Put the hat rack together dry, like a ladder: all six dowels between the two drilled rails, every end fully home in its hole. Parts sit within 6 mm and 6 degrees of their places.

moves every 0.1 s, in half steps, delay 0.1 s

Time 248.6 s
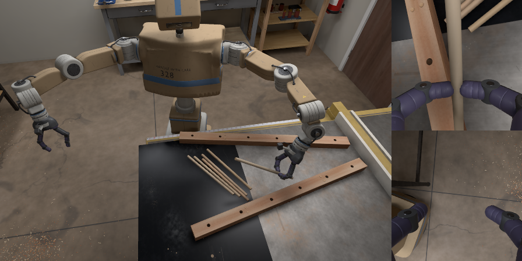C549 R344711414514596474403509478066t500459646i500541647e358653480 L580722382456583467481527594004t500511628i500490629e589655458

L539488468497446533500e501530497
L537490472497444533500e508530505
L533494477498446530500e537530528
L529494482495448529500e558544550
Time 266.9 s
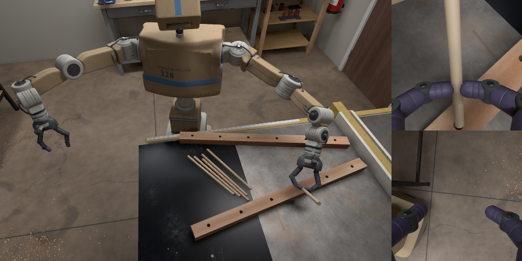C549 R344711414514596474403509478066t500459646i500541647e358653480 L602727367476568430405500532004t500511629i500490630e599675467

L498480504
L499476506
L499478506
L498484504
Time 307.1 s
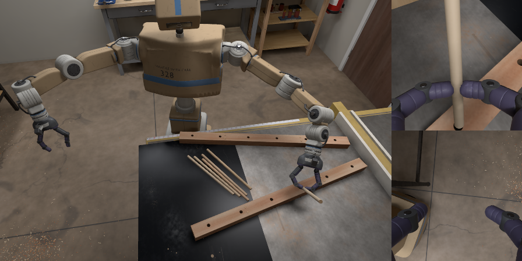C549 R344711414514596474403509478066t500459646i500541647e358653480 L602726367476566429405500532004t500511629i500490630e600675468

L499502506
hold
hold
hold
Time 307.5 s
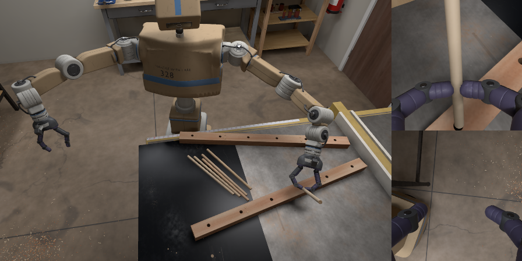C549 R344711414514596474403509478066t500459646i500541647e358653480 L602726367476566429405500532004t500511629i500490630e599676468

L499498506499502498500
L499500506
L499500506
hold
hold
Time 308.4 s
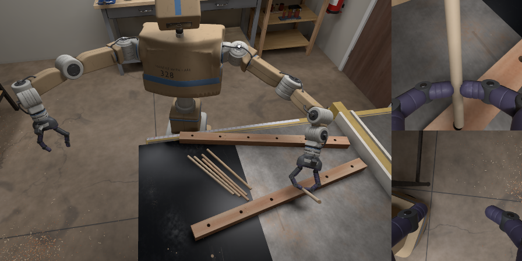C549 R344711414514596474403509478066t500459646i500541647e358653480 L602728367476566429405500532004t500511629i500490630e600677469

hold
L498492504
L498488504
L499482506
L499476506
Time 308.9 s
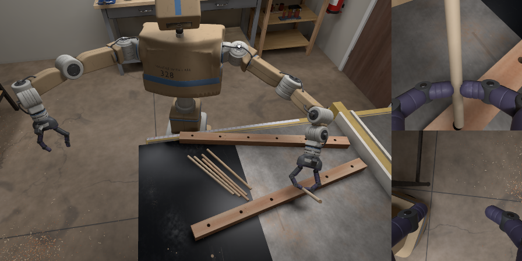C549 R344711414514596474403509478066t500459646i500541647e358653480 L602727367476565428405499532004t500511629i500490630e600676469

L498476504
L497482502
hold
hold
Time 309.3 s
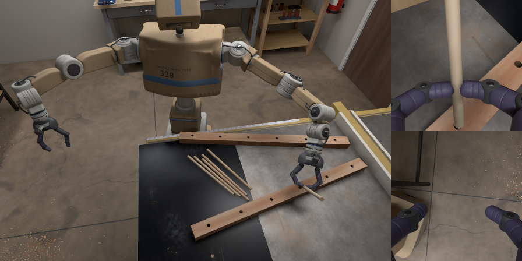C549 R344711414514596474403509478066t500459646i500541647e358653480 L602723367476565428405499532004t500511629i500490630e600675469

hold
L494492506497500499500
L488488508496500500500
L483482511492500503500
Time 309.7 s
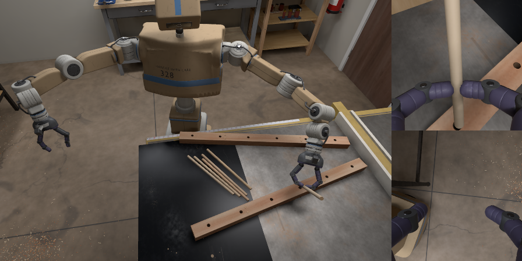C549 R344711413514596474403509478066t500459646i500541647e358653480 L602723367476565428405500532004t500511629i500490630e601675470

L479476511488500503500e524512534
L480478510488500503500
L484484508492500503500
L492490505
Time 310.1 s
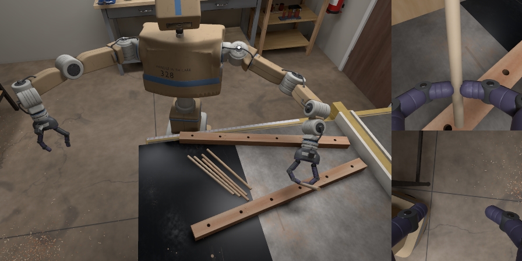C549 R344711414514596474403509478066t500459646i500541647e358653480 L598719369475560424405500531004t500511629i500490630e606677476

L498494504498502501500
hold
hold
hold
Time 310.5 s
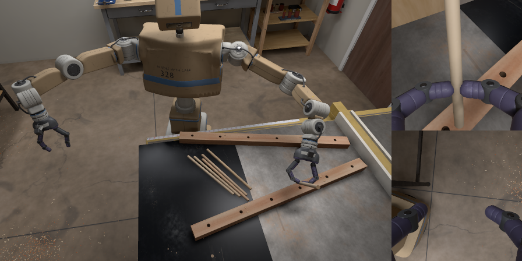C549 R344711414514596474403509478066t500459646i500541647e358653480 L597718369474558423405500532004t500511629i500490630e606678477

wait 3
L501498502
hold
L499496503
L498496504
L496496505499502498500
L497494509500508496500
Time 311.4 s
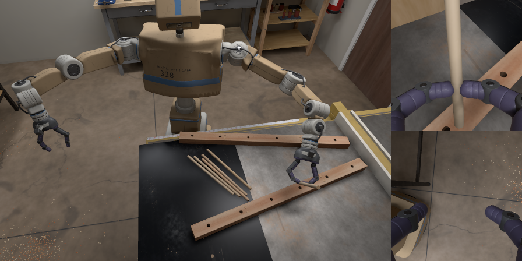C549 R344711414514596474403509478066t500459646i500541647e358653480 L597718369474558423405500532004t500511629i500490630e606678477

L494492513500518493500
L492490517501530487500
L486490523500542481500
L481490526499548477500
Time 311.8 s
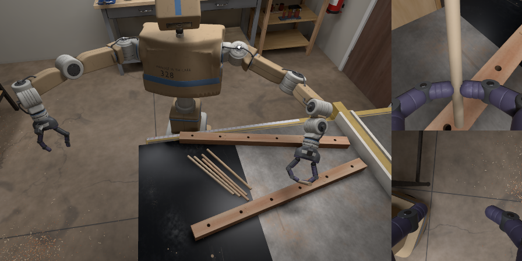C549 R344711414514596474403509478066t500459646i500541647e358653480 L596717371468560427410505544004t500511629i500490630e606675475

L477492527499550477500
L474492526498552475500
L475492523500548474500
L475492523498546471500
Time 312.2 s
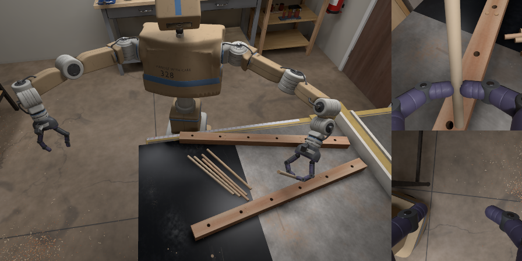C549 R345711414514596474403509478066t500459646i500541647e358653480 L592717375454566440433519572004t500511629i500490630e599666466

L473496524498546468500
L468508528502546466500
L463510528502544463500
L462514529503544460500
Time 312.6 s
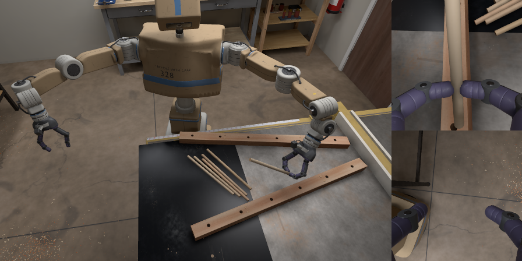C549 R344711414514596474403509478066t500459646i500541647e358653480 L588717379452574454462530587004t500511629i500490630e591658459

L459518533505544456500
L462520536507542455500
L462520541507542455500
L465522546509540454500e491480497
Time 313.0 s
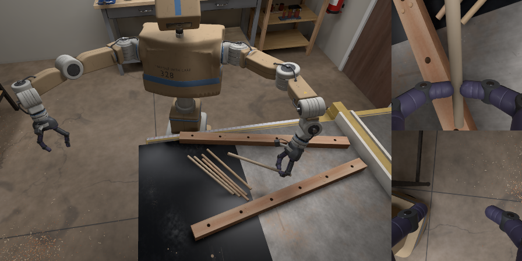C549 R344711414514596474403509478066t500459646i500541647e358653480 L580721386467590471506532594004t500511629i500490630e590654459

L466524550510538453500e484474494
L466526555513538454500e472472487
L471530554512534456500e466480481
L478534547512528464500e465492479
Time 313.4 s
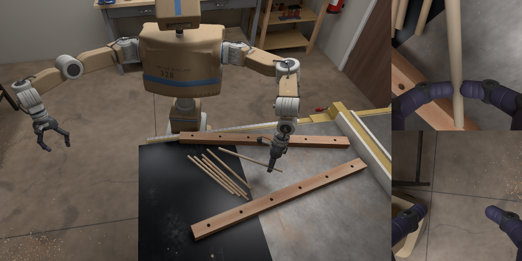C549 R344711414514596474403509478066t500459646i500541647e358653480 L573727395492598484541518589004t500511629i500490630e589649459

L484542539510522472500
L491548527508514483500
L495552518503508491500
L498548508
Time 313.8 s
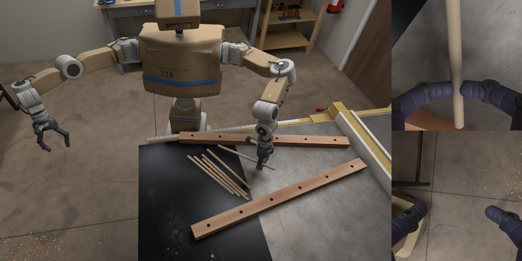C549 R344711414514596474403509478066t500459646i500541647e358653480 L570736403512599490558501582004t500511629i500490630e584649456

L500538504
L502526503
L501516502
L501508502
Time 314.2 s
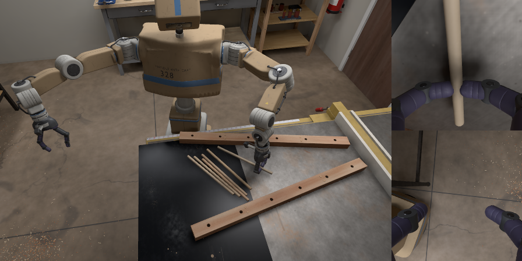C549 R344711414514596474403509478066t500459646i500541647e358653480 L570745404513599491559500581004t500511629i500490630e583654455

hold
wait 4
L501498502
hold
L502500503499500498500
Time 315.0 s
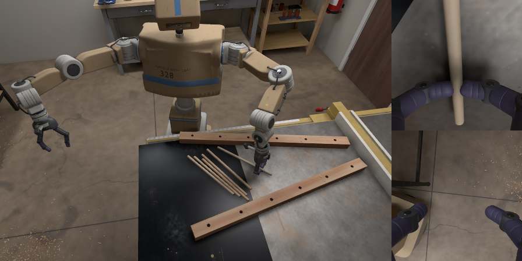C549 R344711414514596474403509478066t500459646i500541647e358653480 L570746404513599491559500581005t500511629i500490630e583655454

hold
L502498503
Lt500487492i500522485
L502500503500500500500t500496498i500509496
L504502502t500501500i500499500
L504498502t500503500i500497500
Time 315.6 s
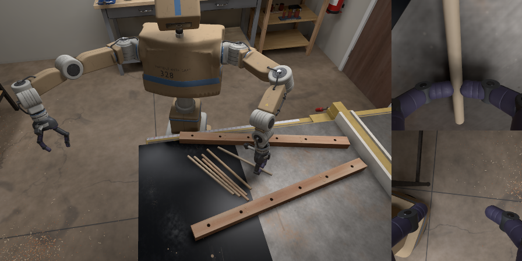C549 R344711414514596474403509478066t500459646i500541647e358653480 L570746404513599491559500581005t500511629i500490630e583655454

L501494502t500505499i500495499
L499490503t500508500i500491500
L499488503i500493500
L502478503t500503501
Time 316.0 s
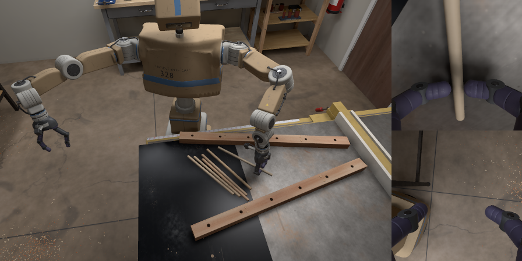C549 R344711414514596474403509478066t500459646i500541647e358653480 L571746404513599491559500581013t500515629i500486630e583655455

L502468503
L499460503
L499456503
L502464503
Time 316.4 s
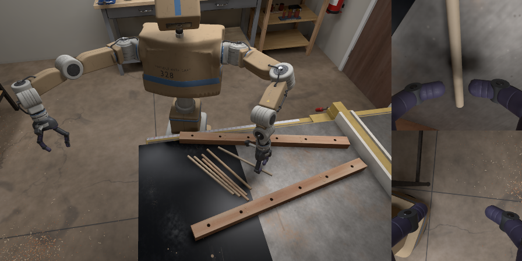C549 R344711414514596474403509478066t500459646i500541647e358653480 L571740404513599490559500581023t500520630i500480630e584652455

L502474503
hold
L501494502
hold
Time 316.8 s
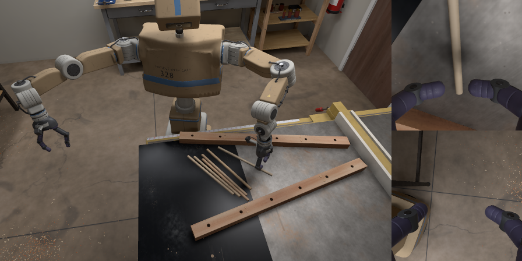C549 R344711414514596474403509478066t500459646i500541647e358653480 L571735404513599490559500581023t500520630i500480630e584649456

hold
L495508508501498502500
L490520511503498505500
L485536514504498507500e493516493
L481544515505498508500
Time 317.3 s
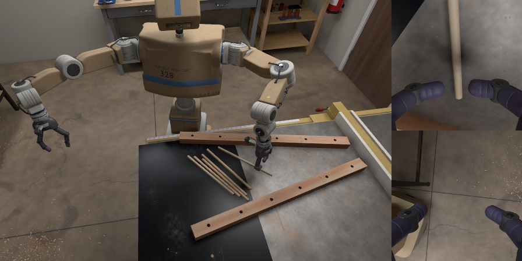C549 R344711414514596474403509478066t500459646i500541647e358653480 L570737405512599492558500582023t500520630i500480630e584651456

L484542515504498507500
L489534509503500505500t500495500i500505500
L496522505
L500510504t500495500
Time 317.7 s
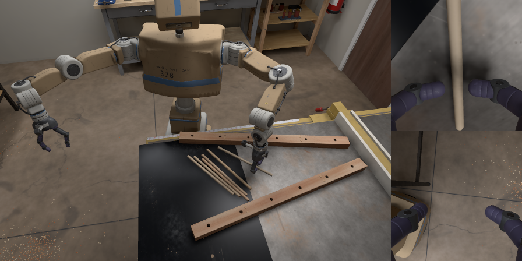C549 R344711414514596474403509478066t500459646i500541647e358653480 L566746407507600495557500582022t500519630i500481630e583655455

Lt500497500i500505500
Lt500498500i500504500
Lt500498500i500504500
Lt500499500i500502500
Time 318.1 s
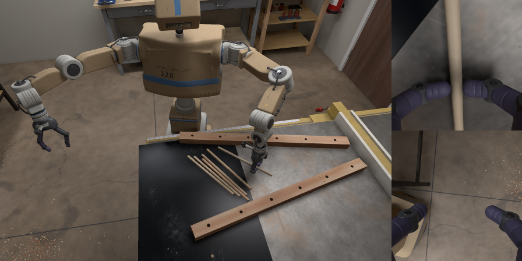C549 R344711414514596474403509478066t500459646i500541647e358653480 L566747407507600496557500582010t500514630i500487630e583656454

L501496502t500495496i500510494
L501494502t500488491i500520486
Lt500483487i500527479
Li500525481
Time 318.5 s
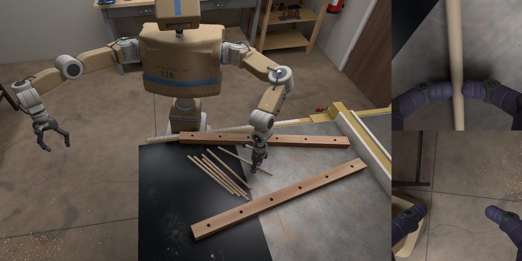C549 R344711414514596474403509478066t500459646i500541647e358653480 L566747407507600496557500582005t500512628i500490629e583656454

Lt500483489i500526481
hold
hold
hold
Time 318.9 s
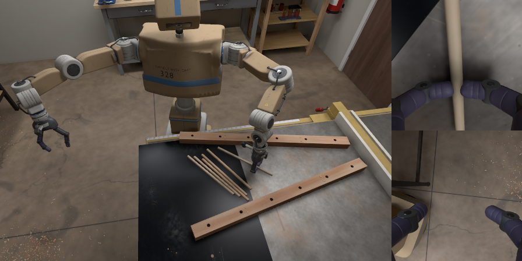C549 R344711414514596474403509478066t500459646i500541647e358653480 L566747407507600496557500582004t500511628i500490629e583655454

L500492504
L500484504498498501500
L502470503
L506458501498498501500
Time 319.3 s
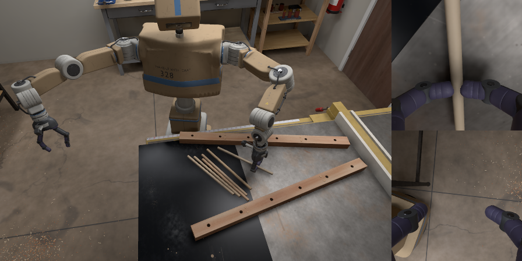C549 R344711414514596474403509478066t500459646i500541647e358653480 L566745407507600495557500582004t500511628i500490629e584655455

L516446495497492507500
L531442489496482512500
L551444479492472522500
L567450471491464530500
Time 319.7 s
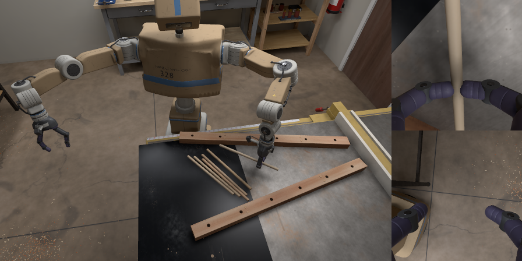C549 R344711414514596474403509478066t500459646i500541647e358653480 L570734405501600493549506587004t500511628i500490629e588651458

L573456465488458536500
L568460461489456538500
L558464458490456540500
L549468454488454541500
